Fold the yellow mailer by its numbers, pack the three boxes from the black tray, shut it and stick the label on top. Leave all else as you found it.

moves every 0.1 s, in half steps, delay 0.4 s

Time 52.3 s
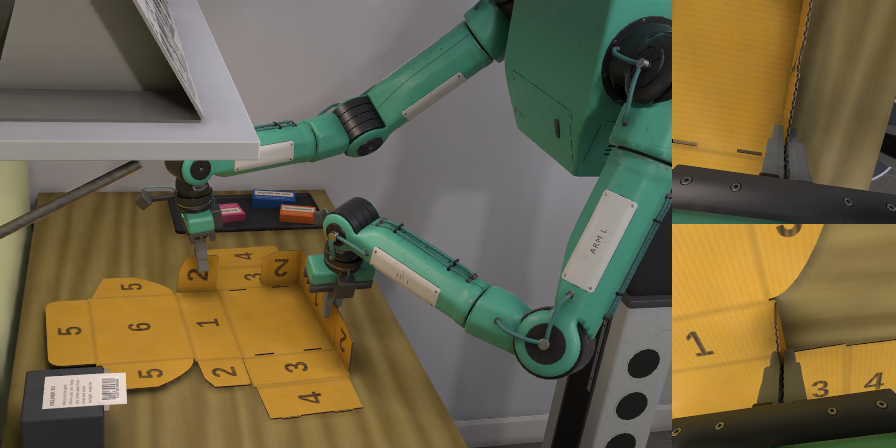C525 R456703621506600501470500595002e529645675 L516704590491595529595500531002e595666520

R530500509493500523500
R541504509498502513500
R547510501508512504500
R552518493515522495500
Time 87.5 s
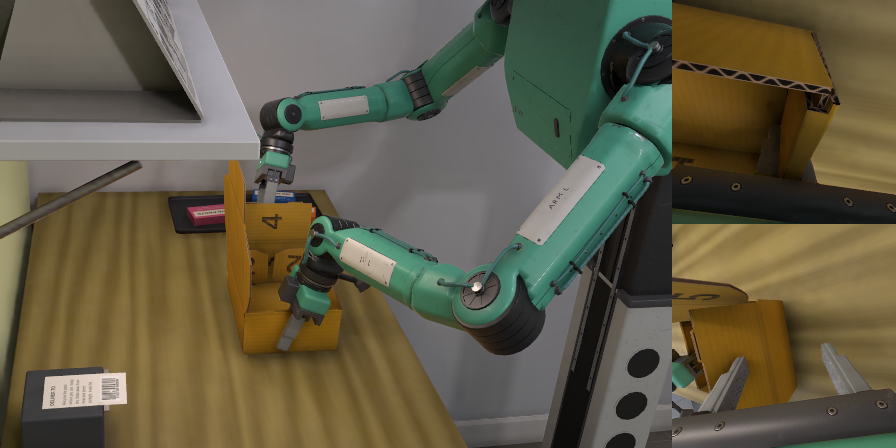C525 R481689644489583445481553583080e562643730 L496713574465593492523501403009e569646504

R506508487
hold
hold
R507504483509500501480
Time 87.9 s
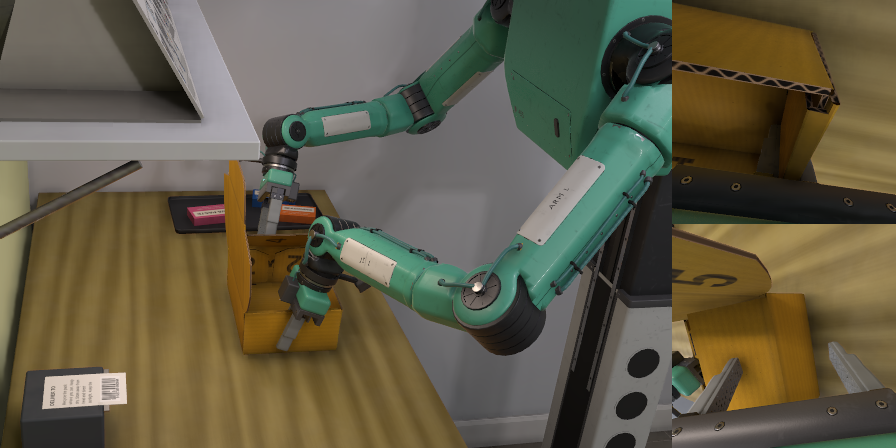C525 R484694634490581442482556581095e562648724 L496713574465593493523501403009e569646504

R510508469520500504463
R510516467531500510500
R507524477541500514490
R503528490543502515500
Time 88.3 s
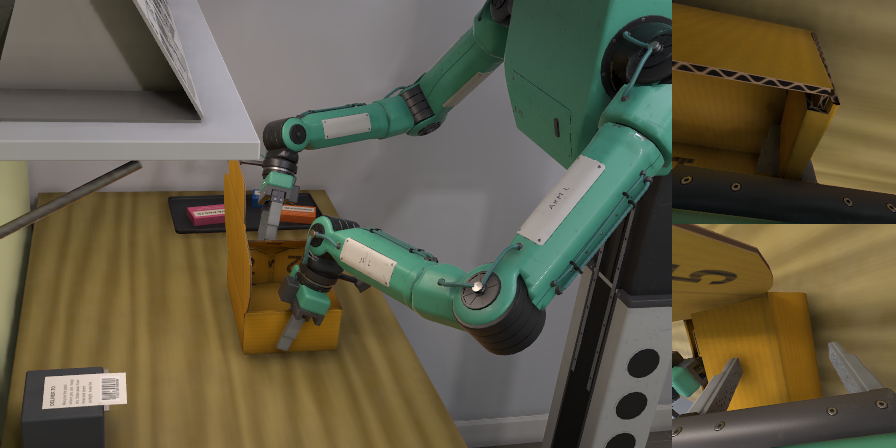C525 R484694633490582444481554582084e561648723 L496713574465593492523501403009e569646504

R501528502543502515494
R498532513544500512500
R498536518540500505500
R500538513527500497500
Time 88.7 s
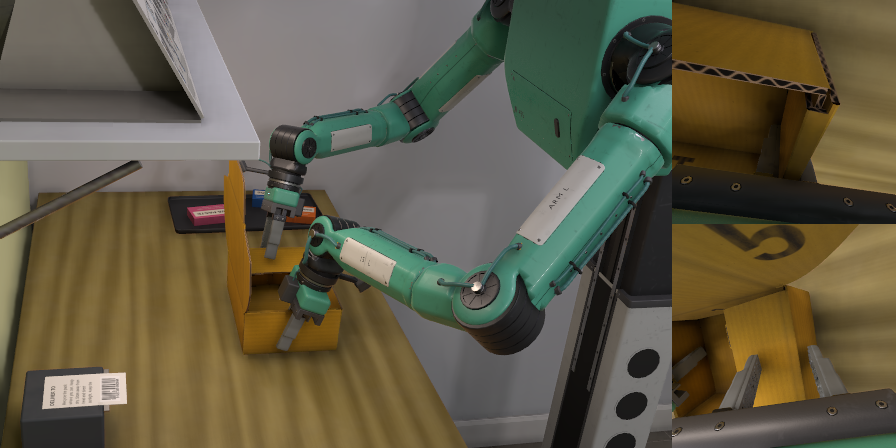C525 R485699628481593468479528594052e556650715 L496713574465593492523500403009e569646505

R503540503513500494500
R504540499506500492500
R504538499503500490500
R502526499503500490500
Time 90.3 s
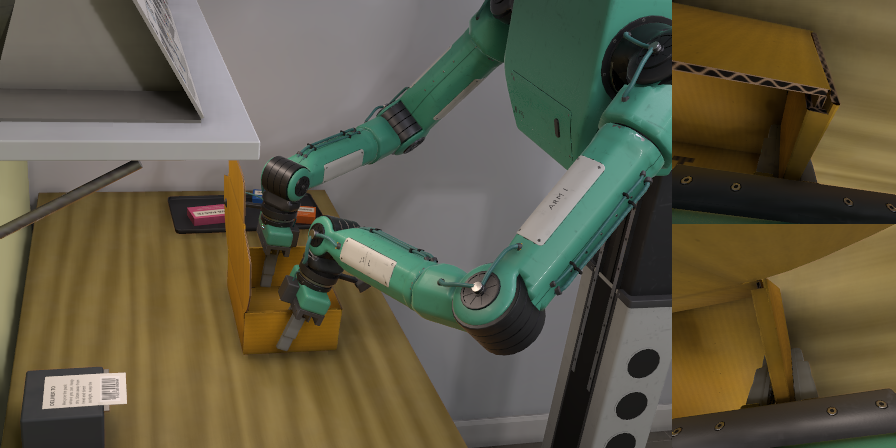C525 R484714631487599494478503598016e551653706 L496713574465593492523501403009e569646505

R499494496498500513500
R496488495493500523500
R494490496495498523500
R500500500499500498500 L500500500500500500500
R500502500501500496504
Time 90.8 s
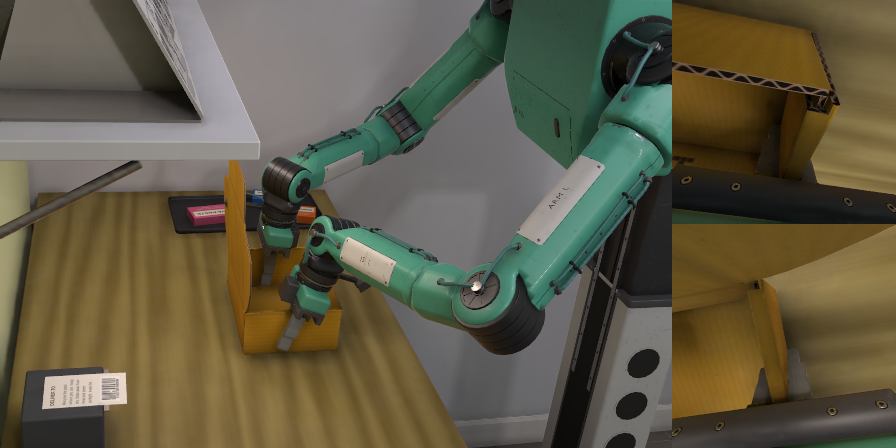C525 R484714632485599497478500598009e551653706 L496712574464593492523500403009e569646504

hold
R504496499499500503497
hold
L504498499
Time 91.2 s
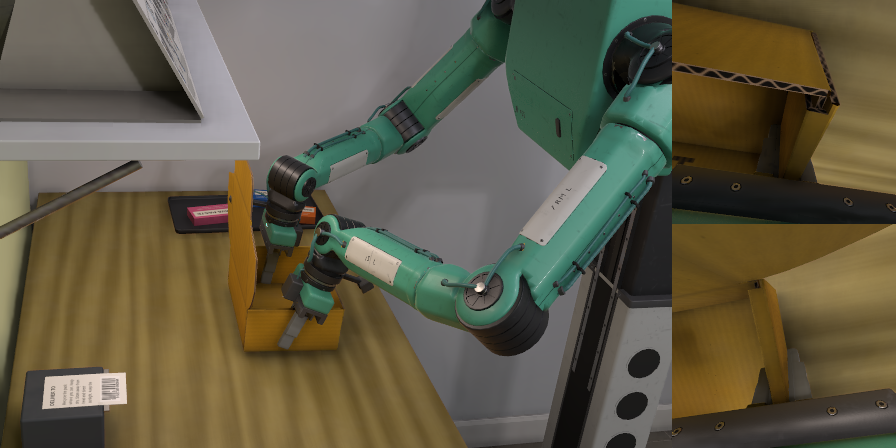C525 R484713632484599497478500598010e551653706 L496712574463592491523500403009e569646505

R500498500501500502500
R495498498496500518500
R490500497490502539500
R495506498493502534500
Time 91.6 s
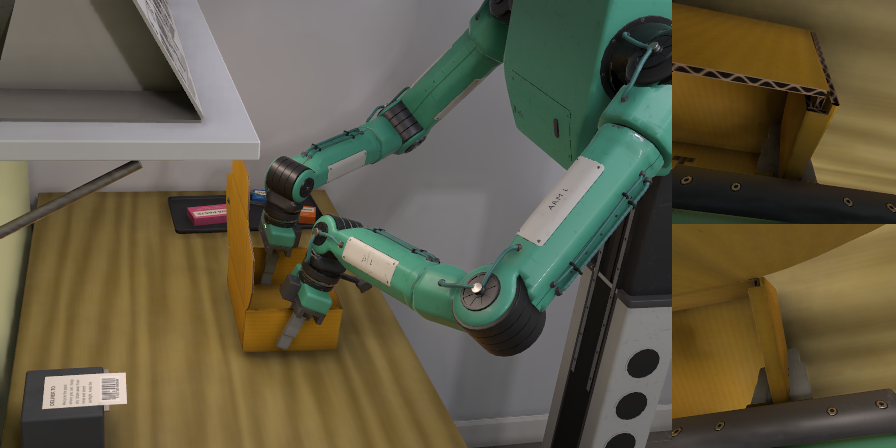C525 R484713632483598496478500598010e552653707 L496712574462592491522500403009e570646504

R504516499497500516497
R506526500499500504509
R506532500499500504490
R506532500
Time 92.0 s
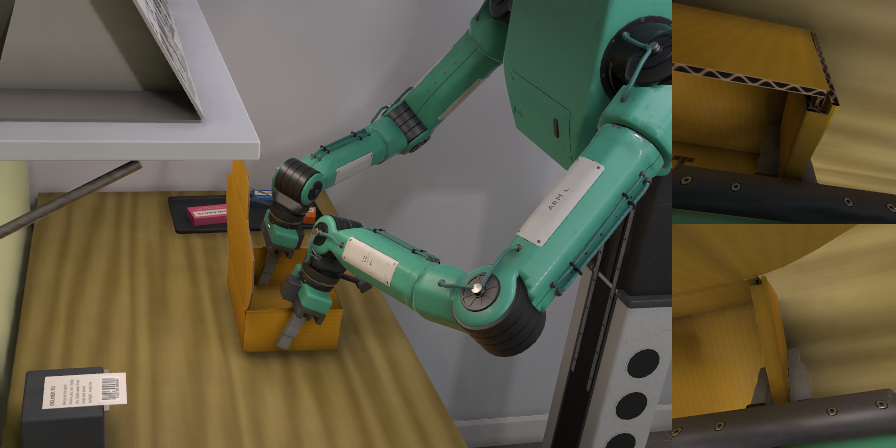C525 R482713632467594493479500598010e557654710 L496712574462592492522500402009e570646504

R507532502498500507500
R507530502
hold
hold
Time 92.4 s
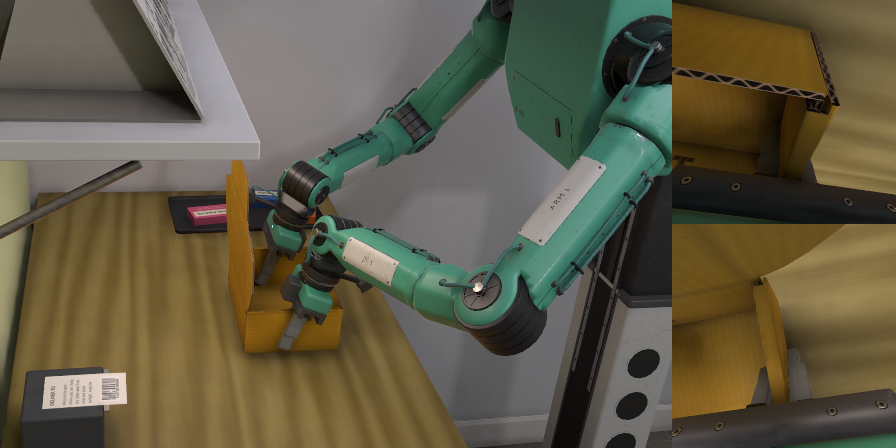C525 R482713632466594493478500598009e556654710 L496712574464593492523500403009e569646505

R509538501501500510500
R508546499503500509500
R508548499503500509500
hold
R509548501
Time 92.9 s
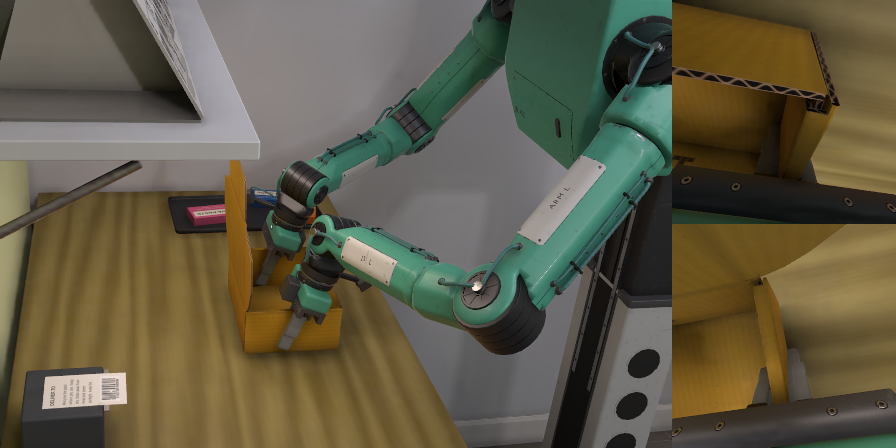C525 R482713632466594493478500598009e556654709 L496712574465593491523500403009e569646505

hold
hold
R509532501499502509500 L500498500499500504500
R509516501497502510510 L501500497501500502504
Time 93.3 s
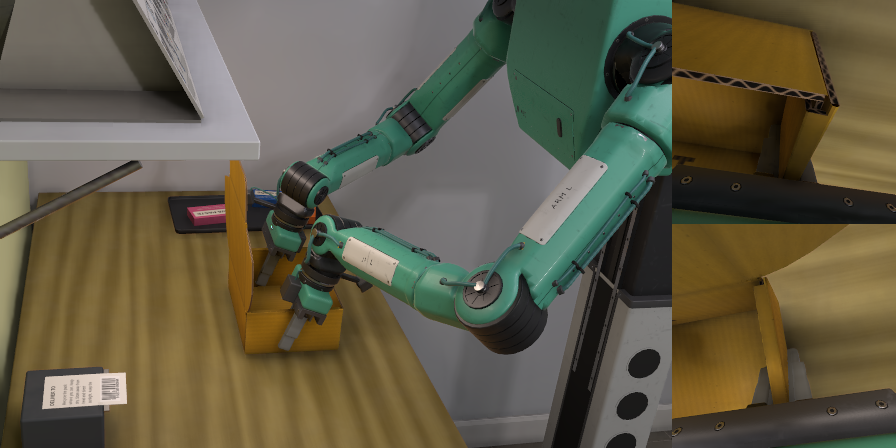C525 R482713632466594493478499597009e556654709 L496712574464593491523500403009e569646505

R509514501497500510505
R508512499497500510500
hold
R510516503
R510522503 L504508499
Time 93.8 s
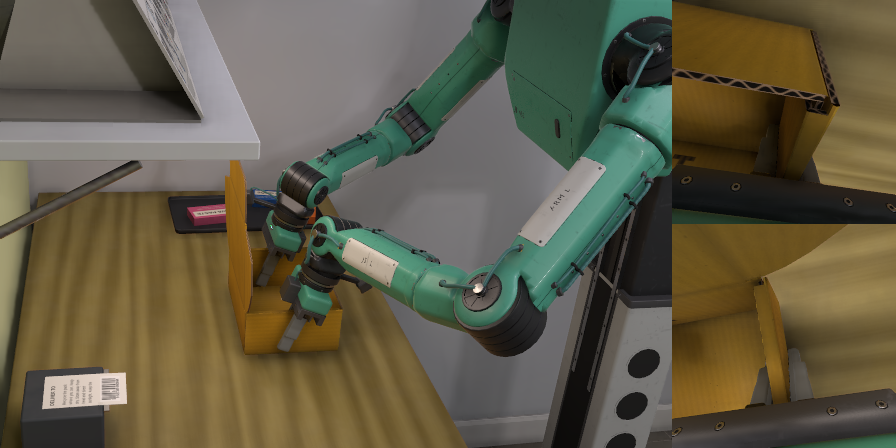C525 R482713631466594492478500597014e556654710 L496712574464593492523500403013e570646504

R510530503502500506500 L502516499498500501500
R510538503 L504524499
R508544504502500506500 L504532499
R508544504 L503540497496500501500
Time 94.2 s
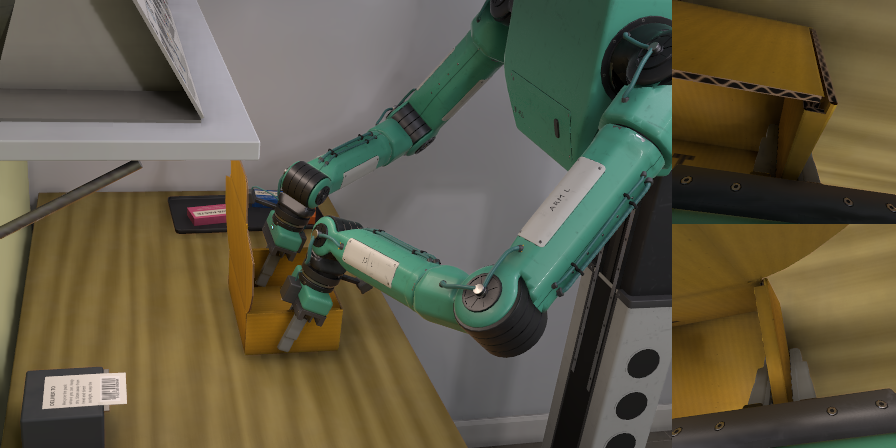C525 R482713631465593492478500598014e557654710 L496713574463593492523500403013e570646504

L501546497
L501546497
hold
L501544496494500506500
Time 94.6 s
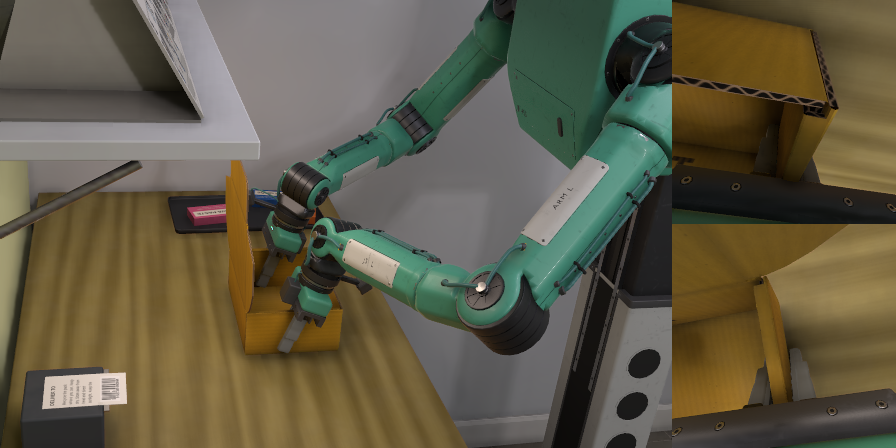C525 R482714631466594493478499597014e556654708 L496713574465593492522500403013e570646505

hold
hold
R508514506498500511526 L502514499494498508527
R513484508497500510500 L507484502497498510500e505498490
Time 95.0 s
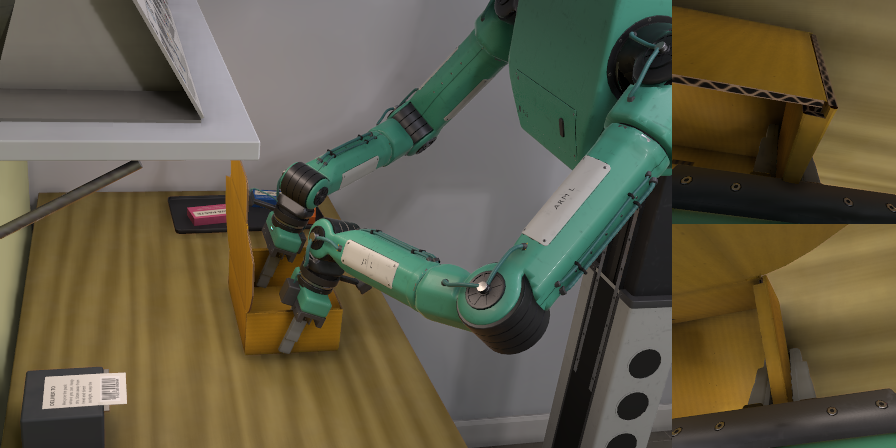C525 R482714631467594493478499597014e556654708 L497714574466594493522501402013e569646506

R518446509498502507500e506486530 L512446504498498507500e498486482
R522410507499502504500 L519410506499500503500e490476482
R523398505499500498500 L525398504501500496500e486472484
R517408511501498496540 L521410499504496492490e485474486
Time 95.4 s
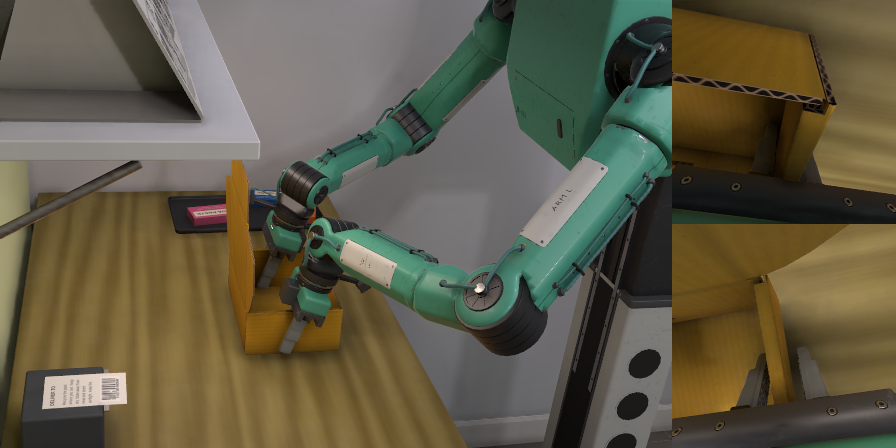C525 R483713632468594493477500597040e556654710 L497713574467594493522501403037e570646504

R498436549502496493540 L517438482513480489500
R479462594504496492524 L515464463524464483500
R471480613504494492500 L519476457530456481500
R468490610502492493500 L520476459530454481500
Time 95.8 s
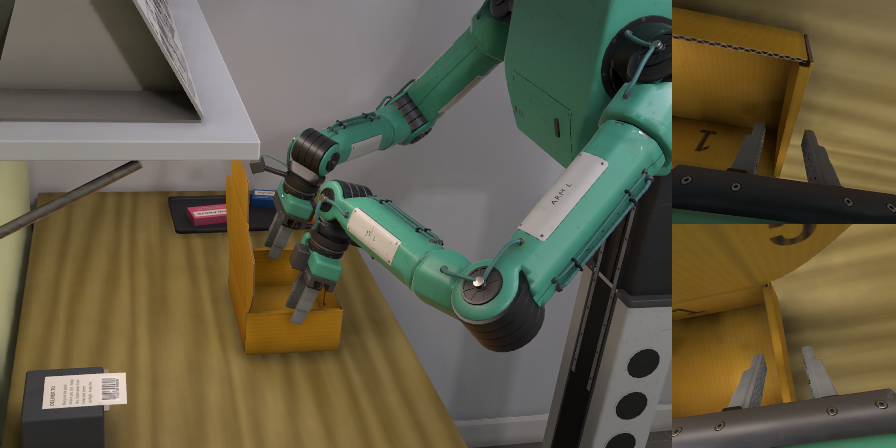C525 R488693634469595492478500597062e554649716 L501693575469595494523501403038e567641500

R460504611503492490500 L521476457530452481500
R452518607505492490500 L517478456528454482500
R448522607505492490500 L504480456530456481500
R447522605503490490500 L490482459530456481500e523502481
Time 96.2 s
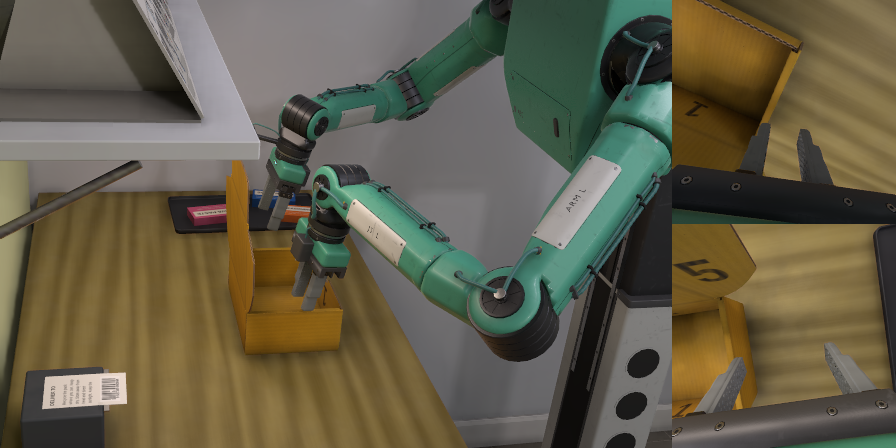C525 R481687656474596493473500596086e555637731 L504686567482598506553515416030e574642493

R448522607503490490500 L481484462530454481500e516502486
R450522606505492490500 L478484465530454481500
R451520604505492490500 L476482466530454481500
R455520596503490490500 L473482465528456484490
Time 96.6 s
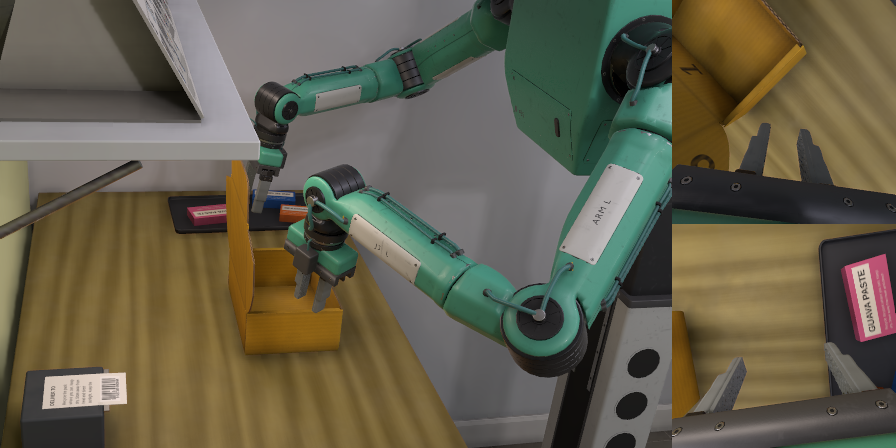C525 R470691680483598494466500594086e555630737 L505681558491597523580521444030e582643488

R474512560502494495500 L462482464526456491500
L448480465527454499500
L430476469525454512500
L425476473521456518500
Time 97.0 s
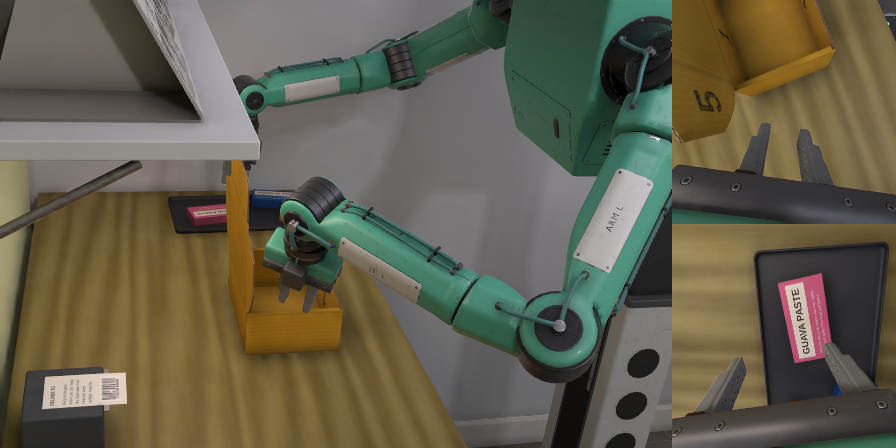C525 R459696703491600495460501592086e550626737 L499677550493590542596517480020e585645487

L452486483513472513500
hold
hold
hold
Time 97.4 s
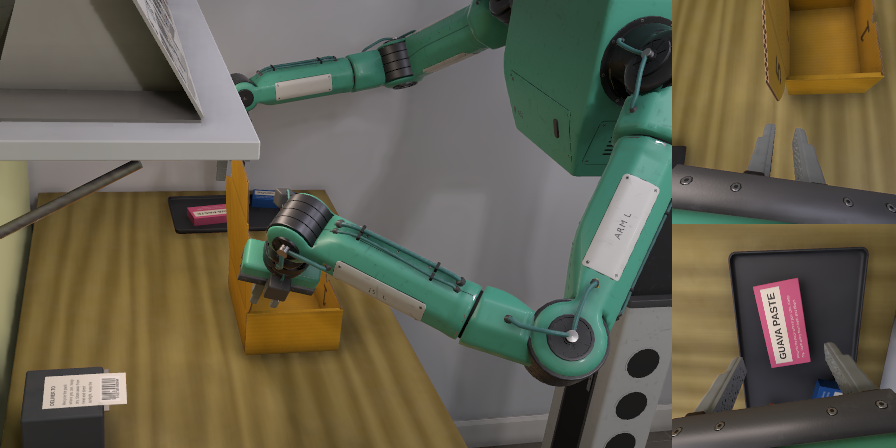C525 R458697706492600496459500591086e550626737 L485672544472580553596523517020e588648489

hold
hold
R502498499
R503498501 L504500499
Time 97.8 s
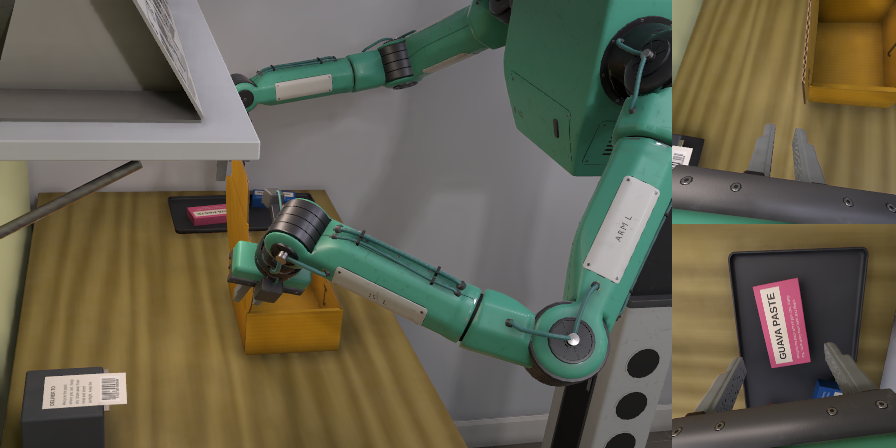C525 R458697706492600496459500591086e550626737 L482672543468578553595524522020e588648489

hold
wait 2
R492518494
R480536490
R473544488 L501500497
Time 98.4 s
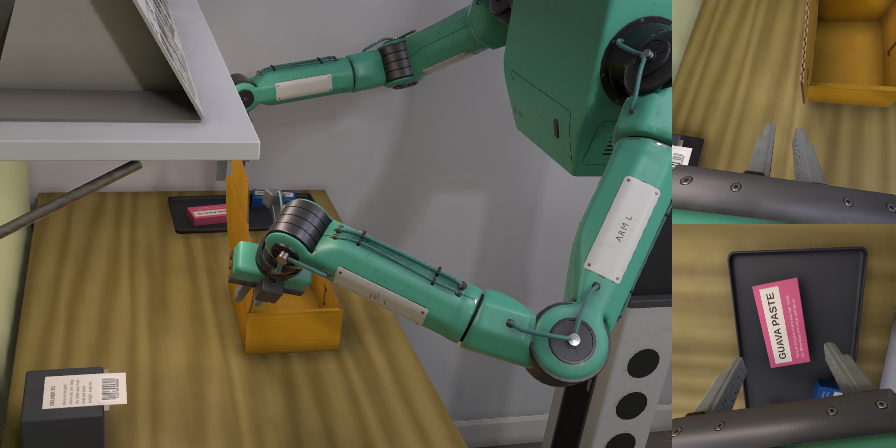C525 R458697706492600496459500591086e550626737 L482672543468578553595524522020e588648489

R476544491
R487548494 L504498499
R497548497501498502482
R504534499
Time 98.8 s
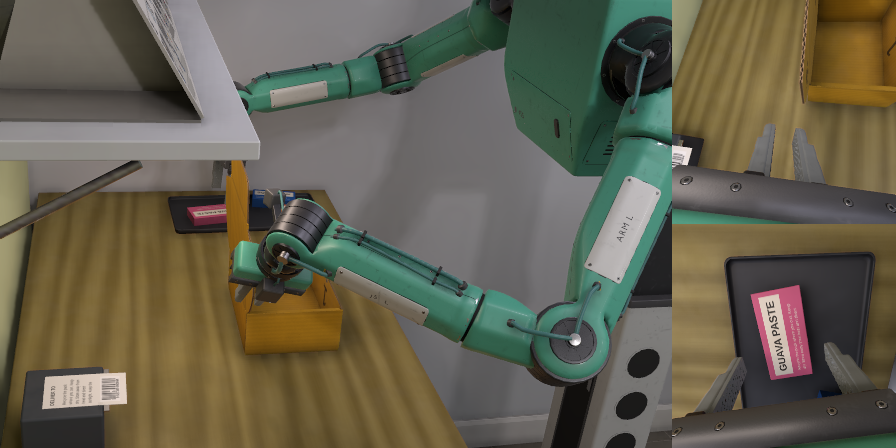C525 R454704705492600496460500591086e546630731 L482672543468579553595524522020e588648489

R504516499500500500500
R503502501
hold
hold
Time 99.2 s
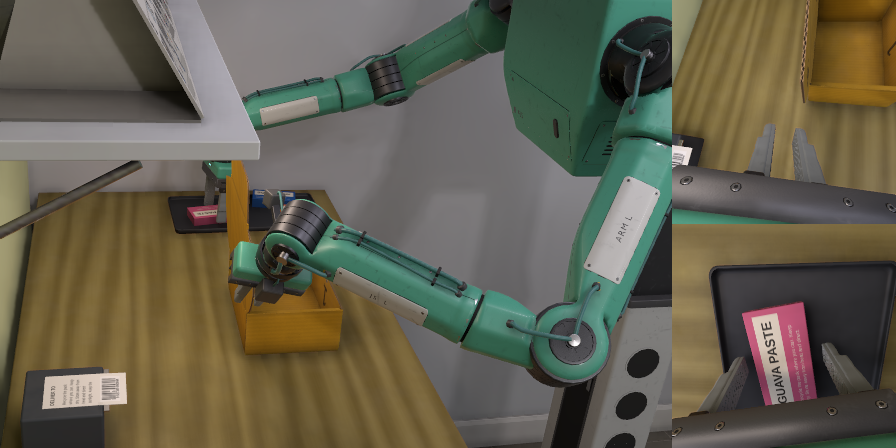C525 R452714704492600496459500591068e544634726 L483672543468579553595524522020e589648489

hold
R502498499
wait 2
R502498499500500500497
hold
R502498499500500500497
hold
R504498499501500502497
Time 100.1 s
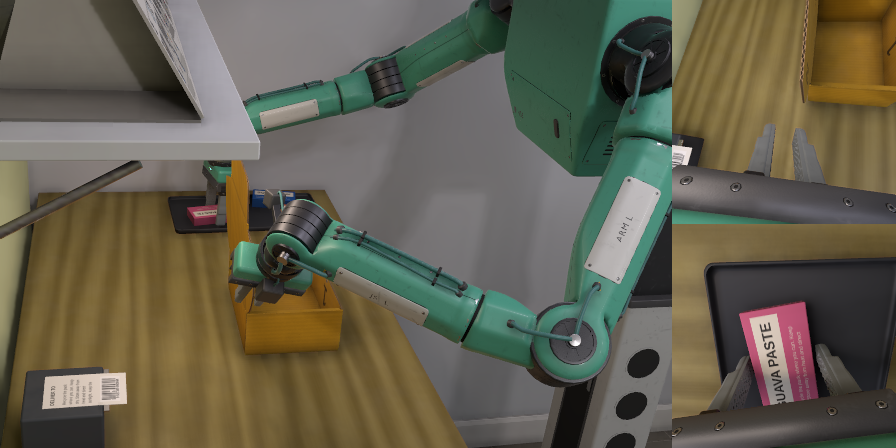C525 R452714704492600496459500591068e544634725 L483672543468578553595524522020e588648489

hold
R502498499500500500497
hold
R502470499
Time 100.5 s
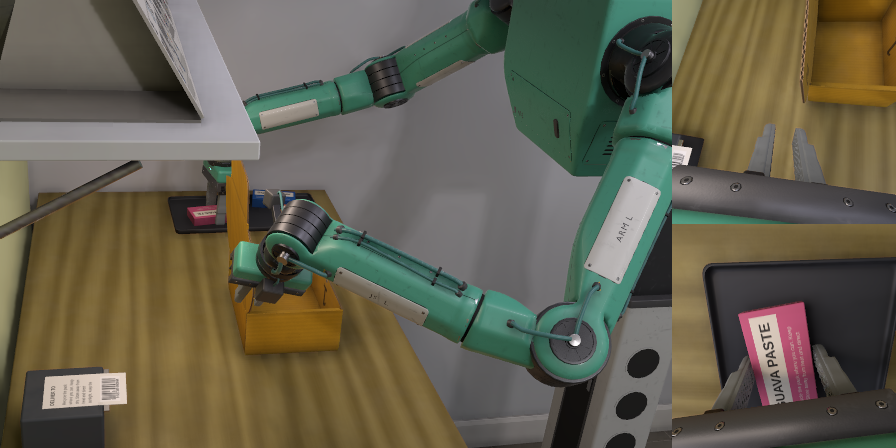C525 R451714704492600496459500591059e544634726 L483672543468578553595524522020e588648489

R502420499
R516402480500502500500
R541426440500504500496e510482524
R558454410500506500509e513496513
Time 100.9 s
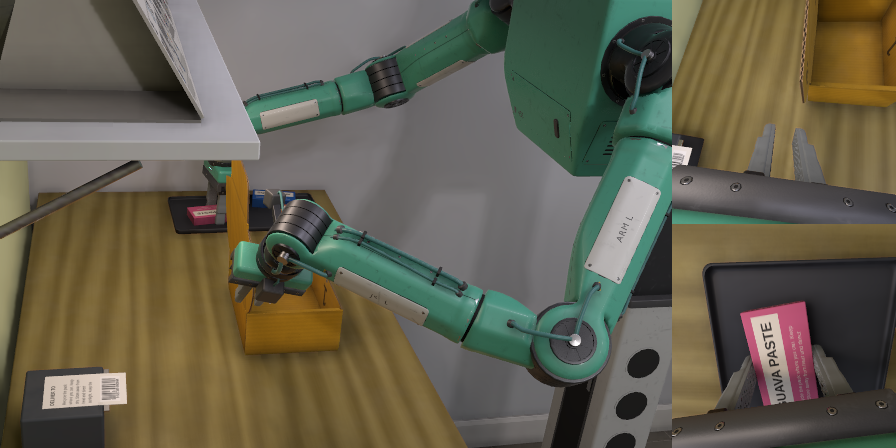C525 R452714704492600496459500591058e544633727 L483672543468578553595524522020e588648489

R564466398499508498500
R566472397499508498497
R565472395500508500509
R565472395500506500500
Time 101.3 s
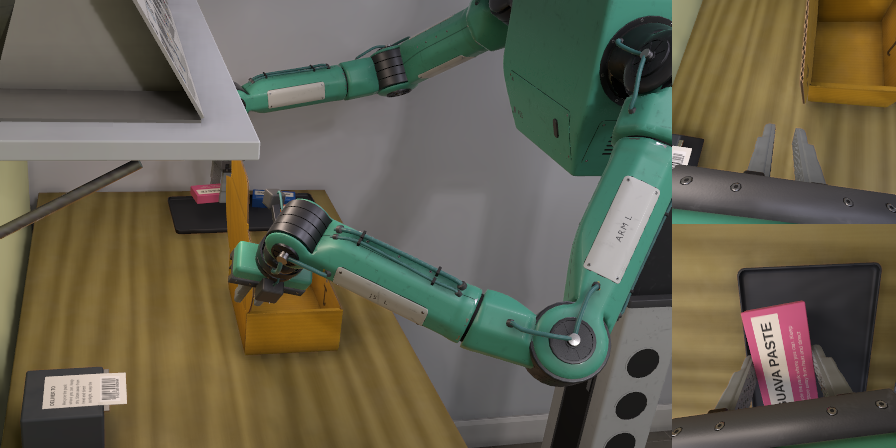C525 R457697696491600497461499592057e547629733 L483672543468579553595524522020e589648489

R567472394499506498500
R561474394499508498500
R553480391498506501500
R544490388500504500500
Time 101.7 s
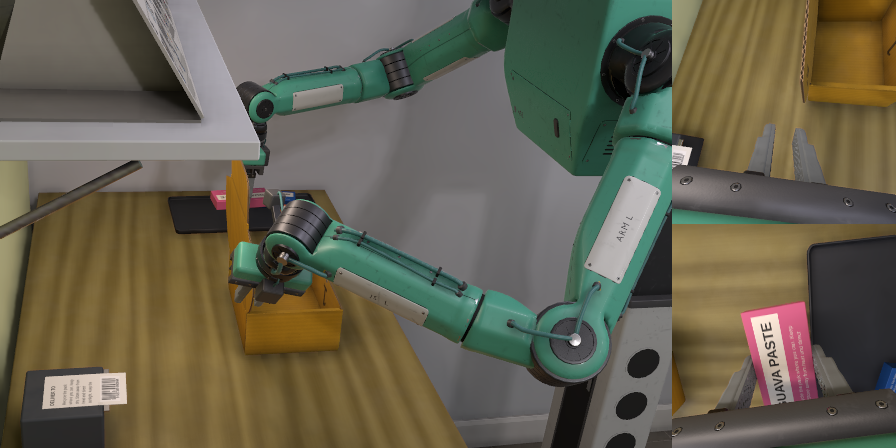C525 R470691673491600498467499594058e549633731 L482672543468578553595524522020e588648489

R534500383500504500500
R528506378500504500500
R528508378500504500500
R527506381498504501500
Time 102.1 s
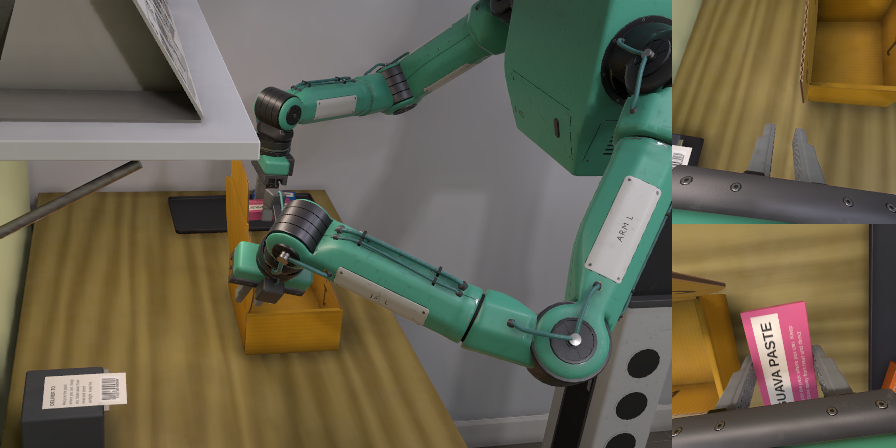C525 R483687650491600498471500596058e546641720 L483672543468578553595524522020e588648489

R526504379498504501500
R529506380500504500500e478518398
R529506380500504500500
R521504408
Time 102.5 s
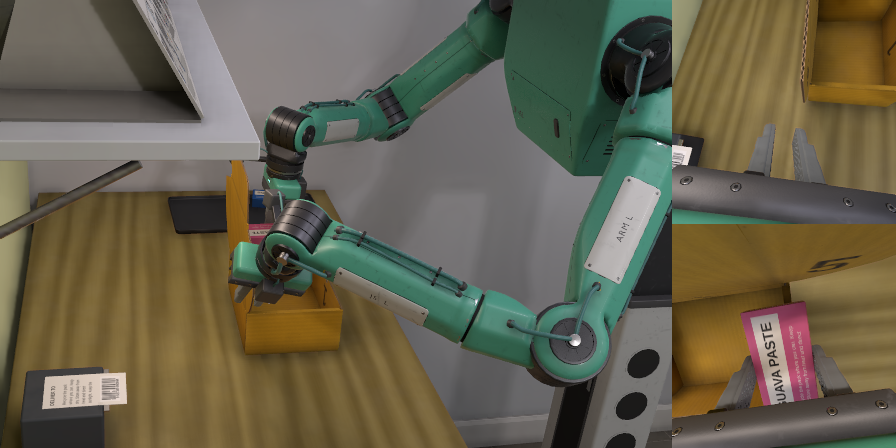C525 R489689623492600498474500597058e541649699 L482672543468578553595524522020e588648489

R511500458
R502498495
R502498506498500501500
hold
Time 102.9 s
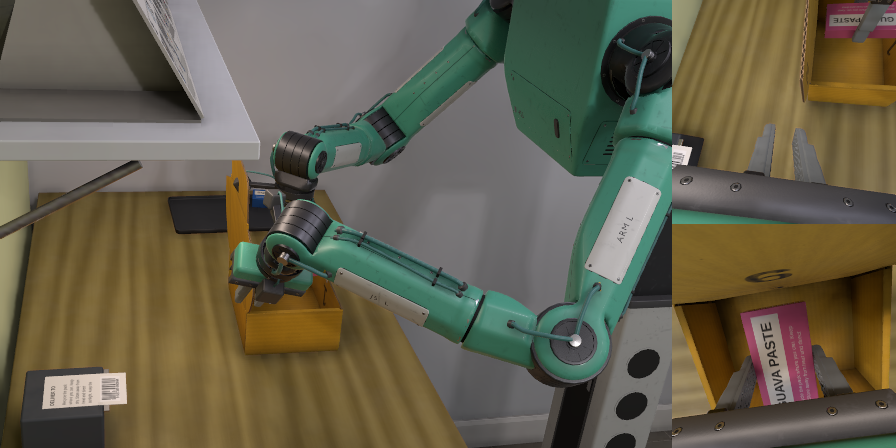C525 R494691597492600498477500597058e538653678 L483672543468578553595524522020e589648489

R501520502
R500556500
R502580499
R503588501
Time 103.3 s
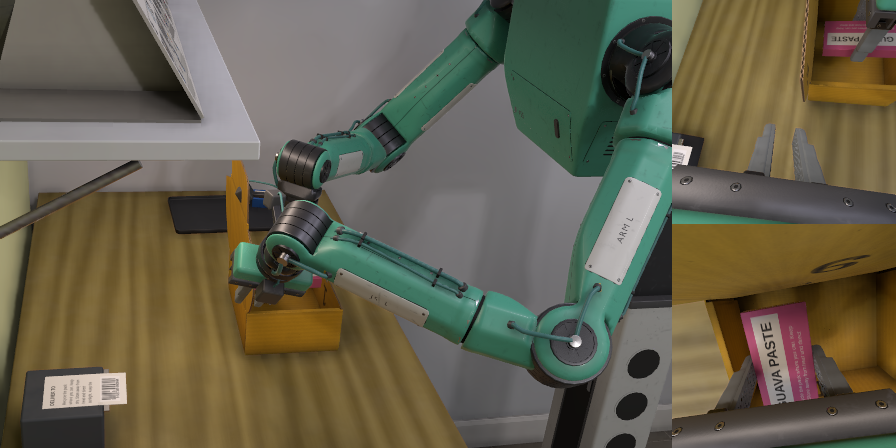C525 R495691594491600498477500597058e538653678 L483672543468578553595524522020e589648489

R503576503
R501556504
R501532502501500502510
R503510501500500500508
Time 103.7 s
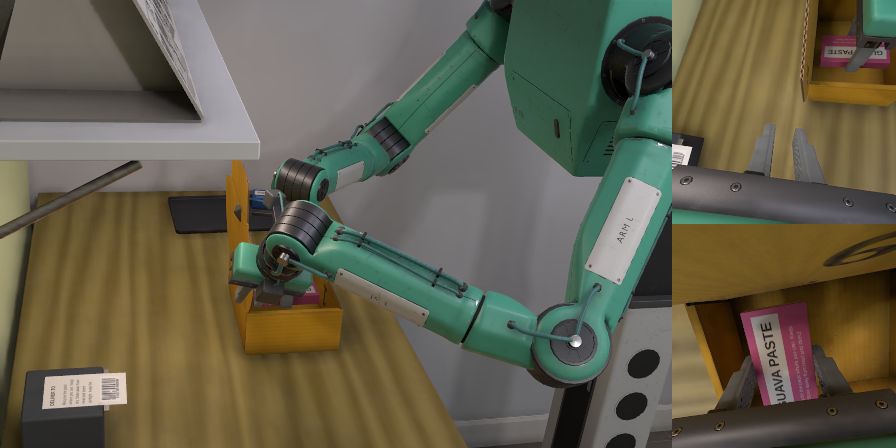C525 R495704594492600498477500597058e542656677 L483672542468578553595524522020e589648489

R503500501
hold
hold
hold
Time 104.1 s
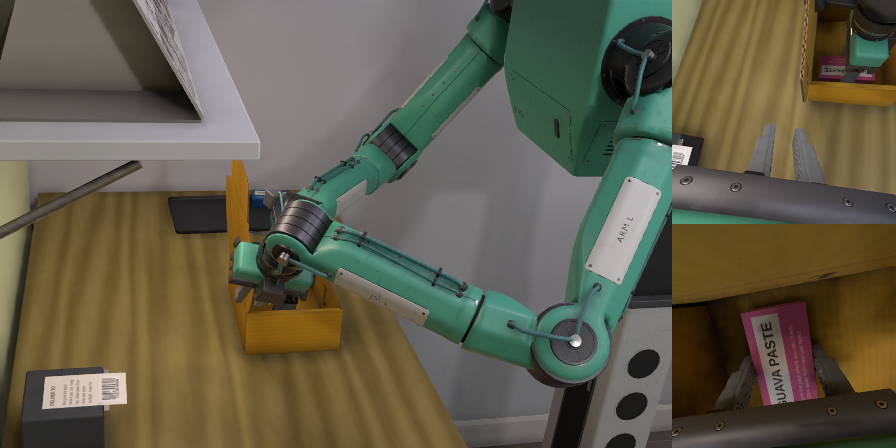C525 R495715594491600498477500597068e544657676 L483672543468578553595524522020e589648489

hold
hold
R501498504
R499498504
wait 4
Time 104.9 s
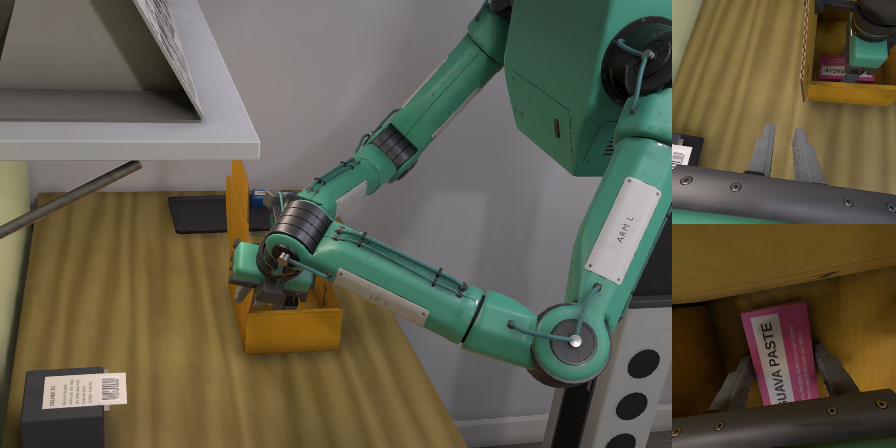C525 R494715594492600498477500597066e544657677 L483672542468578553595524522020e589648489

Re524516483
R502498499e545530470
Re550530466
R503498501e540524469
Re521512482
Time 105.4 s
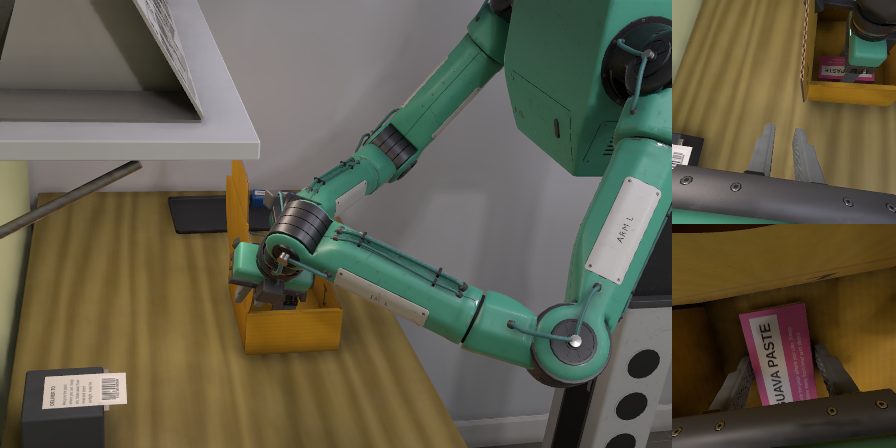C525 R494715594492600498477500597066e546659675 L483672543468578553595524522020e589648489

hold
hold
hold
hold
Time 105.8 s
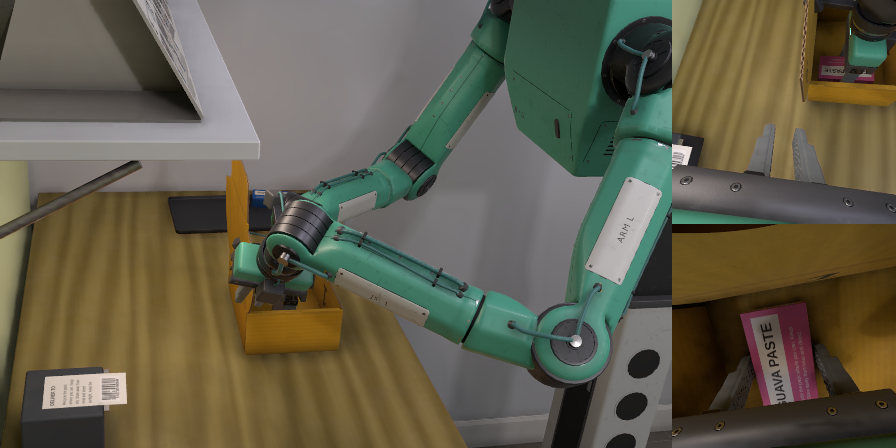C525 R495715594492600498477500597066e555664670 L483672542468578553595524522020e589648489

R505466502499500503506
R508434504499500504500
R508422504499502504500
R508424504499502504500
R508422504499500504500
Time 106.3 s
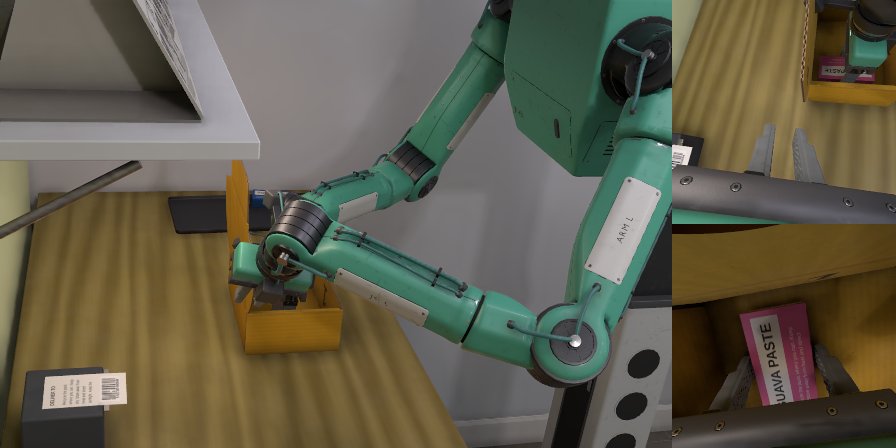C525 R495715594491600498477500597066e555664670 L483672543468578553595524522020e588648489

R506428513499500504510
R500454555
R493478602500502500500
R490492626499504498500e515490599
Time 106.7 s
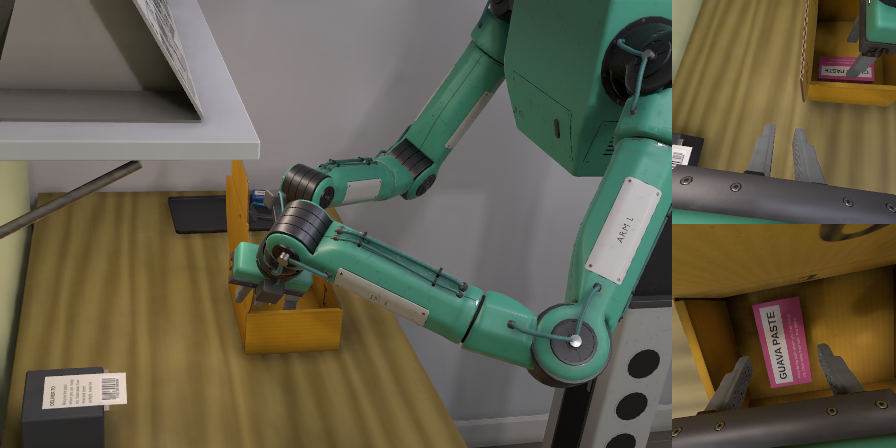C525 R496698595488599497478500598072e553663671 L483672543468578553595524522020e589648489

R489494628499504498500
R489494627499504498500
R489494622501504497500
R491492622502504499500
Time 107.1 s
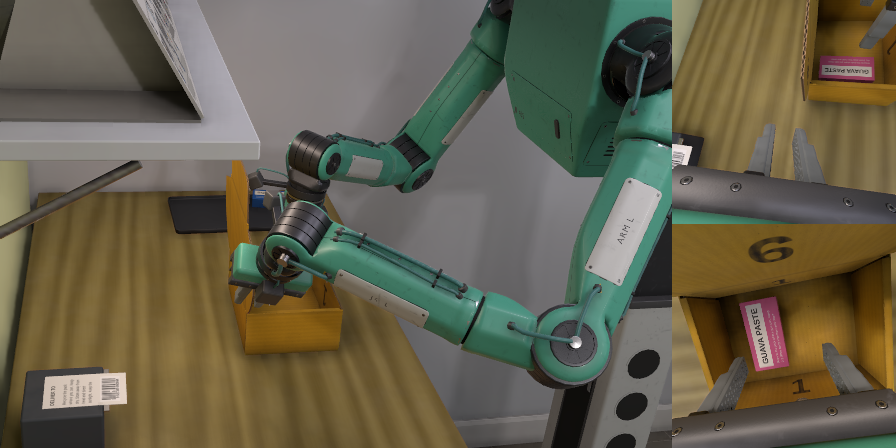C525 R495689609486599497479500598082e555662686 L483672542468578553595524522020e589648489

R490492624502504499500
R492498623501506497500
R494504623499506498500
R496512624499504498500
